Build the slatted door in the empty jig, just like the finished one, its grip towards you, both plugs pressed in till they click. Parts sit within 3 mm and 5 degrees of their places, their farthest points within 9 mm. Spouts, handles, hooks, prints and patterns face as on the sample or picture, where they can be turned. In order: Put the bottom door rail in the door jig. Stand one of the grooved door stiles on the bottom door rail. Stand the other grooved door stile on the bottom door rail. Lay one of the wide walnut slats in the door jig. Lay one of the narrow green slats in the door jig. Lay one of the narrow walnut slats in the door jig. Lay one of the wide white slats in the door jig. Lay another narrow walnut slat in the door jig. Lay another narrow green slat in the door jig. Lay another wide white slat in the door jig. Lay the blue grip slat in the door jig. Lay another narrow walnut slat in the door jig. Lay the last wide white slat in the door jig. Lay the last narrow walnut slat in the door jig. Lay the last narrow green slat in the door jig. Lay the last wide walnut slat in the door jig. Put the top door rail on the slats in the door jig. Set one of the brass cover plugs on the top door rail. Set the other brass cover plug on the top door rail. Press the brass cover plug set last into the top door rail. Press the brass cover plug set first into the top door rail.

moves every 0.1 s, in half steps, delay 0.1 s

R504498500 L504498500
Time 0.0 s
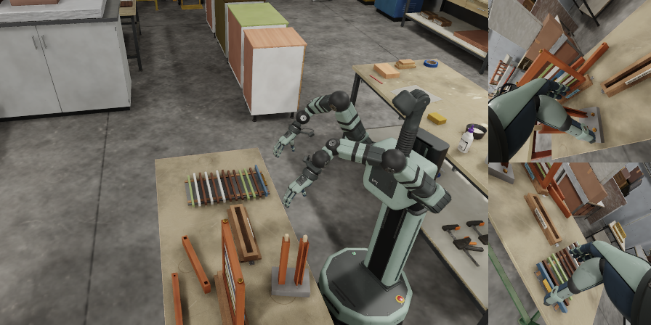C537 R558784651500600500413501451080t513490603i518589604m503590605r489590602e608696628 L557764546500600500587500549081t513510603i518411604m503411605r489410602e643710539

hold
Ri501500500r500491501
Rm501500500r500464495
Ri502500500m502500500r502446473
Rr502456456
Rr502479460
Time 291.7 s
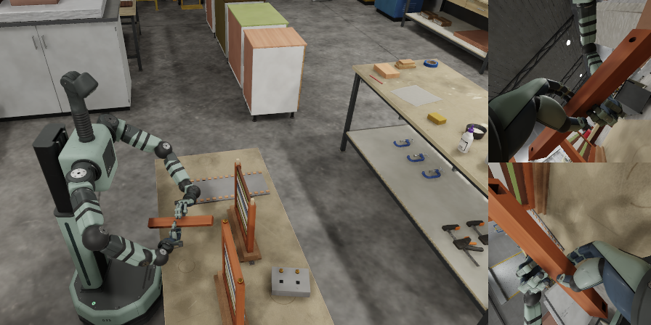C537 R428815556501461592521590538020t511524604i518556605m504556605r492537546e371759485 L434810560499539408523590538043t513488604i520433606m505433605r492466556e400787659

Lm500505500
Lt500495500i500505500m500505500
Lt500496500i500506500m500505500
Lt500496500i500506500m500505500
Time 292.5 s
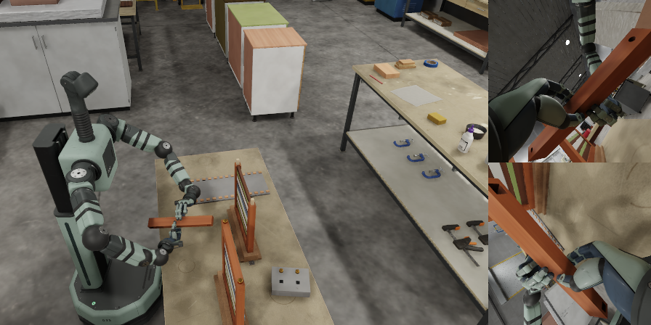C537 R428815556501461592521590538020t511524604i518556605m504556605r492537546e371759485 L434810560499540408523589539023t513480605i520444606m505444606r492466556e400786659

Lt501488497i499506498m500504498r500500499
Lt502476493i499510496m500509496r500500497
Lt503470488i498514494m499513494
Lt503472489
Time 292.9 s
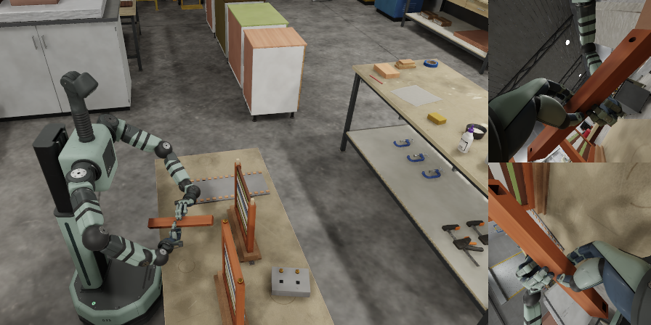C537 R428815556501461592521590538020t511524604i518556605m504556605r492537546e371759485 L434810560499540408523589539021t513478604i520445606m506445605r492466554e400786659

Lt503472489i498516495m499514494r500500498
Lr500500498
Lr500500498
Rt503526490i499485495m500486494
Rt501509498i500495499m500495499 Lr500500498
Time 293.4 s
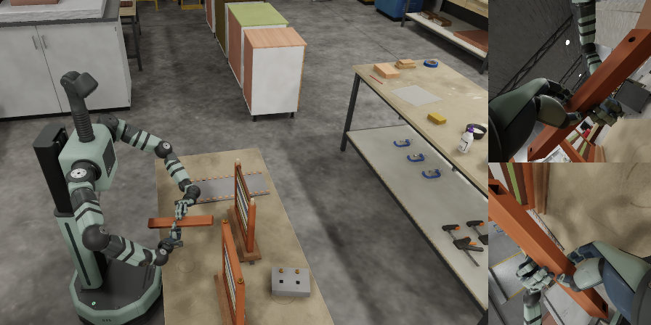C537 R428815556501461592521590538020t511524604i518556605m504556605r492537546e371759485 L434811560499540408523589539020t513478604i520445606m505445605r492466551e400786659

Rt500499500i500501500m500501500
hold
Ri500501500 Lr500499498
Rt500499500m500500499
Rt500497500i500502500m500502500
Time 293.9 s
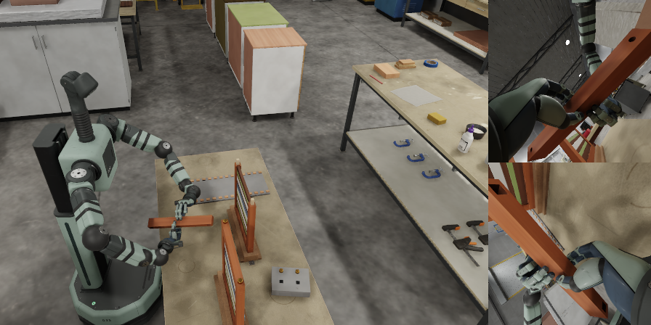C537 R428815556501461592521590538024t511522604i519559606m504558605r492537546e371759485 L434811560499540408523589539020t513478604i520445606m505445605r492466548e400786659

Rt501492500i500507500m500507500r500499503
Rt501491500i500511499m501511500r500498505 Li497516494r500499499
Ri501507500m501507500r500498506
Ri501502500m501502500r500498505
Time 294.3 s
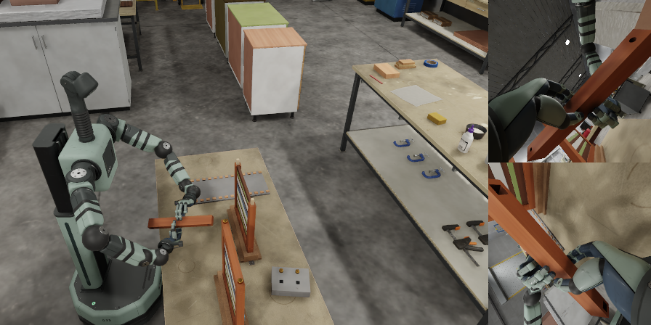C537 R428815556501460592521590538040t512514604i519567605m505567605r492535550e371759485 L434811560499540408523589539020t513478604i520446606m505445605r492465547e400786659

Rt500499500i501498500r500499504
hold
Rm500499500r500500502
hold
hold
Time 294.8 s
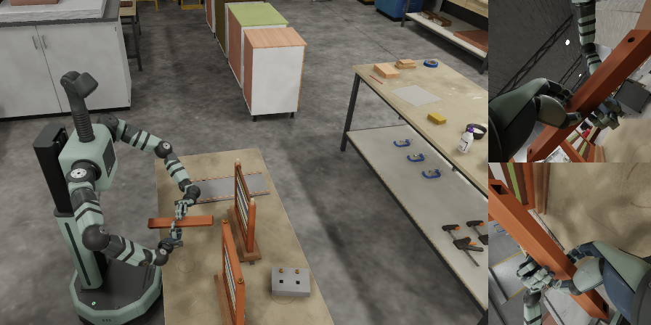C537 R428815556501461592521590538041t512512604i520566605m505566605r492534555e371759485 L434811560499540408523589539020t513478605i519446606m505446605r492464547e400786659

R496508482
R497514462498500498500
R504508451495498493500
R512498448490498485500
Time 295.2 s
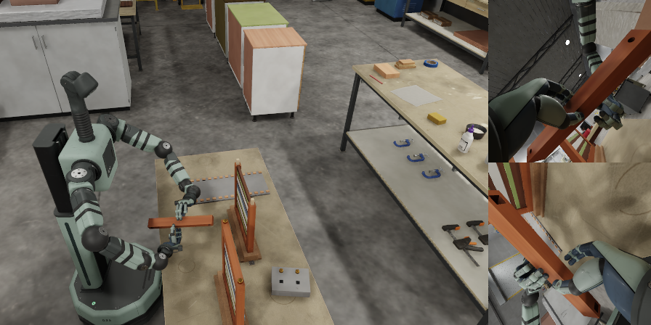C537 R428817551500461592522590538041t512512604i520566605m505566605r492534555e371759485 L434811560499540408523589539020t513478605i519446606m505446605r492464547e400786659

R519482457485496478500 Lm500512495r500499500
R523466471481496474500
R523462477480496472500
R525460477480494470500
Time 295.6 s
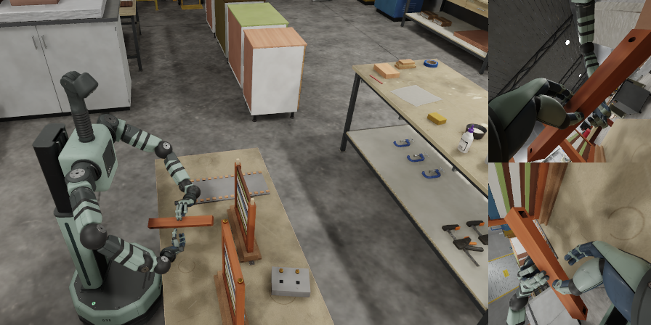C537 R432814543493471595535589530041t512512604i520566605m505566605r492534555e370755484 L434811560499540408523589539020t513478605i519446606m505446605r492464547e400786659

R527460474480494470500
R525460477480494470500
R523460477478494470500
R523460477478494470500
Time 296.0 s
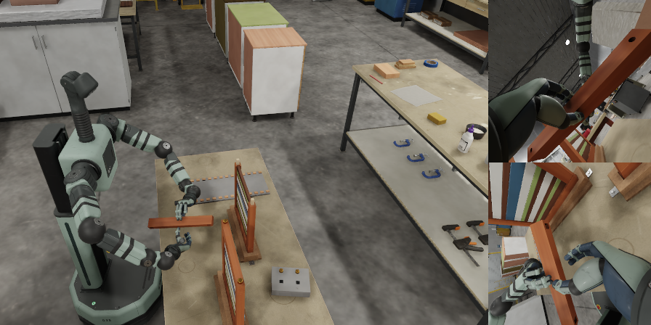C537 R439807537484488598554582519041t512512604i520566605m505566605r492534555e371748484 L434811560499540408523589539020t513478605i519446606m505445605r492463547e400786659

R524460479480494470500
R524460479480494472500
R522456479478492472500
R520454481476492473500
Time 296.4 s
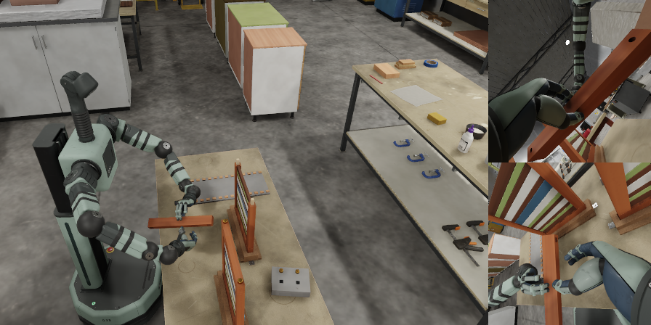C537 R445798530478510597573568509041t512512604i520566605m505566605r492534555e371741485 L434811560499540408523589539020t513478605i519446606m505445605r492463547e400786659

R518454484477492475500
R514454484477490475500
R514452484477488475500
R514450486477488475500
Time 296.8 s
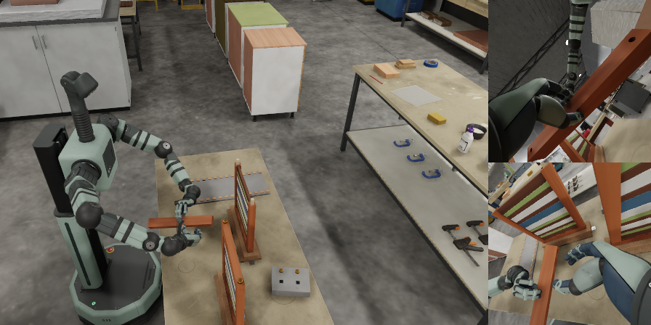C537 R449790526476529593583555505041t512512604i520566605m505566605r492534555e371732487 L434811560499540408523589539020t513478605i519446606m505445605r492463547e400786659

R513450488475488477500
R511448491475488477500
R507448493475486479500
R507448493473486479500
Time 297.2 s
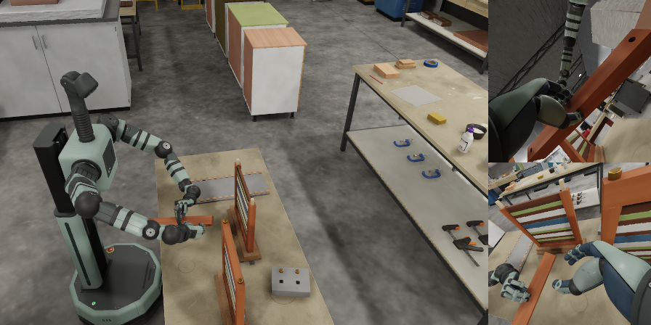C537 R453779522475552582593537505041t512512604i520566605m505566605r492534555e371723491 L434811560499540408523589539020t513478605i519446606m505445605r492463547e400786659

R505446493471486481500
R503446496472486483500
R502444498472484483500
R502446498472484483500
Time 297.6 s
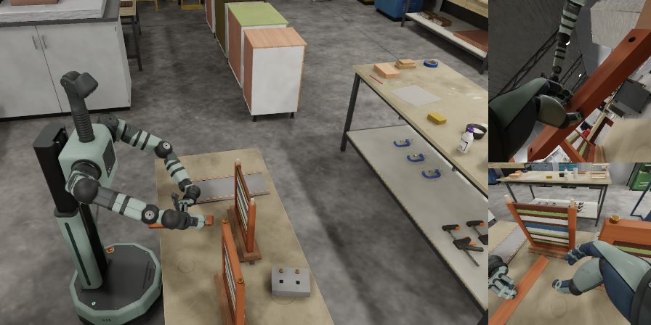C537 R455768520476572565597525509041t512512604i520566605m505566605r492534555e371713496 L434811560499540408523589539020t513478605i519446606m505445605r492463547e400786659

R500446500472484483500
R500444500472484483500
R500444500472484485500
R498446500472484485500
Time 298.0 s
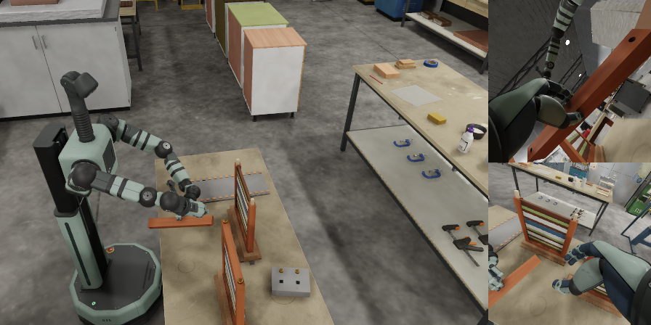C537 R456757518479586546597515517041t512512604i520566605m505566605r492534555e370703504 L434811560499540408523589539020t513478605i519446606m505445605r492463547e400786659

R498446500470484484500
R498446500472484483500
R500444500472484483500
R498448500472486485500
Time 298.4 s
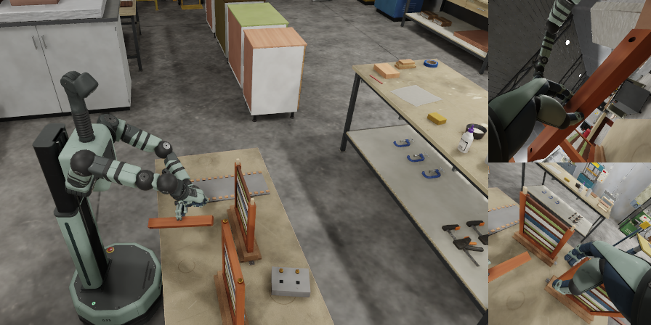C537 R457746517486596524596507527041t512512604i520566605m505566605r492534555e368695512 L434811560499540408523589539020t513478605i519446606m505445605r492463547e400786659

R498450500472486485500
R498454500474486487500
R498464500481490490500
R498476500487494494500
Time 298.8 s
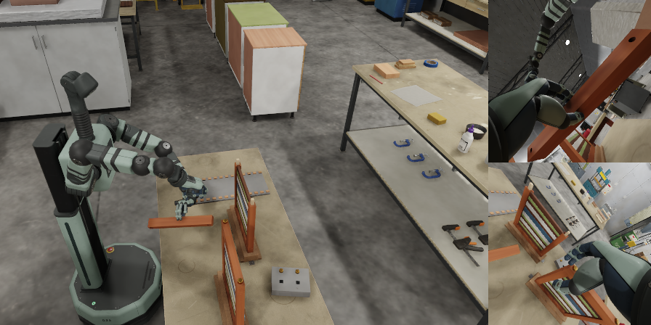C537 R457736515496600503593503536041t512512604i520566605m505566605r492534555e365690519 L434811560499540408523589539020t513478605i519446606m505445605r492463547e400786659

R498488502493496495500
hold
R496498502
hold
hold
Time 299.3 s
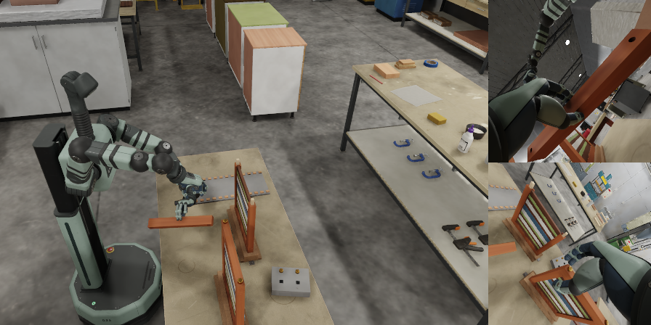C537 R458734515498600499592502538041t512512604i520566605m505566605r492534555e365688521 L434811560499540408523589539020t513478605i519446606m505445605r492463547e400786659

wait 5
R497500504
hold
hold
R496496502
hold
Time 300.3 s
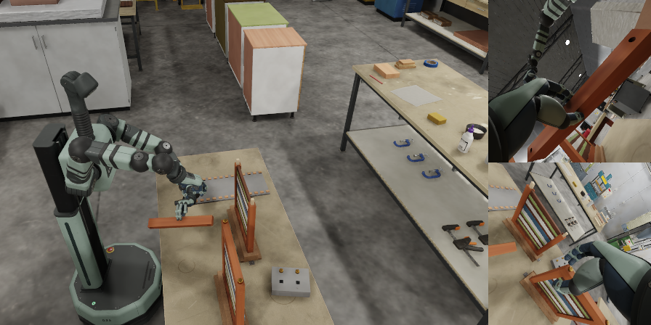C537 R458734515498600499592502538041t512512604i520566605m505566605r492534555e364688521 L434811560499540408523589539020t513478605i519446606m505445605r492463547e400786659

L499488506506498501500
L498480512514496502500
L498470520523492503500
L499462526529490504500e523420556
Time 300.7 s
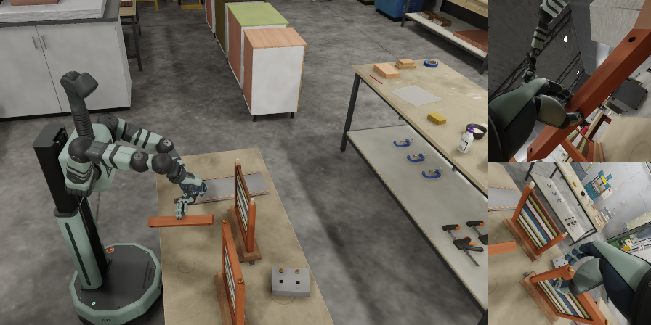C537 R458734515498600499592502538041t512512604i520566605m505566605r492534555e364688521 L434809561500545411522587544020t513478605i519446606m505445605r492463547e402782663

L499458528533490506500e519412552
L497458529535490506500e513410541
L499456526535490506500
L499458526535490506500
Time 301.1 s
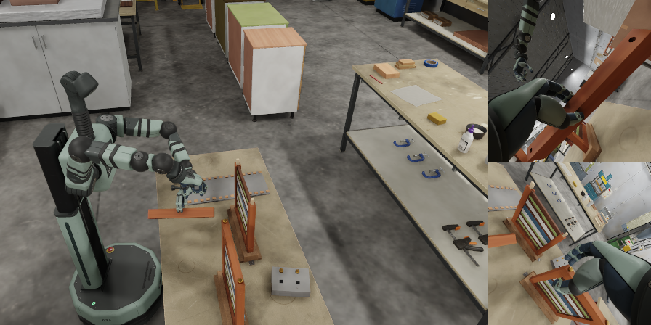C537 R458734515498600499592502538041t512512604i520566605m505566605r492534555e364688521 L435801567504565424513575565020t513478605i519446606m505445605r492463547e406762674

L499458526533490506500
L501458526533490506500
L501458526535490506500
L499458524535490506500
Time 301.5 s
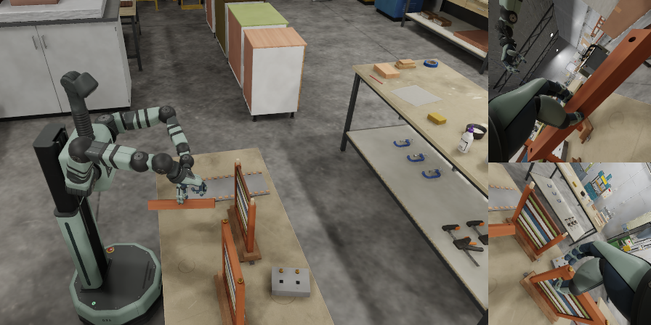C537 R458734515498600499592502538041t512512604i520566605m505566605r492534555e364688521 L435793572505583444504556583020t513478605i519446606m505445605r492463547e405742678

L499458522533490506500
L501458522533490506500
L501458524535490506500
L501460524535488506500
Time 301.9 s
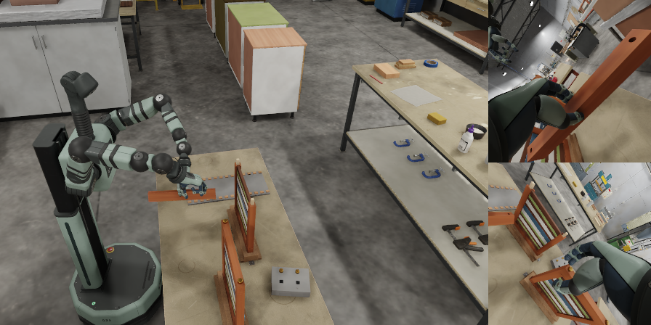C537 R458734515498600499592502538041t512512604i520566605m505566605r492534555e364688521 L435785578504595468494532595020t513478605i519446606m505445605r492463547e402725676

L501462524533490504500e480448470
L501464522529492504500
L500472516523492505500
L499480512514494502500
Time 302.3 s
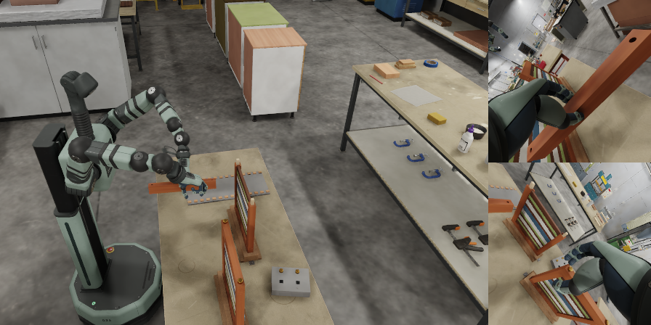C537 R458734515498600499592502538041t512512604i520566605m505566605r492534555e364688521 L435777584501600493486507599020t513478605i519446606m505445605r492463547e397712670

L499488508508498501500
L499496504
hold
hold
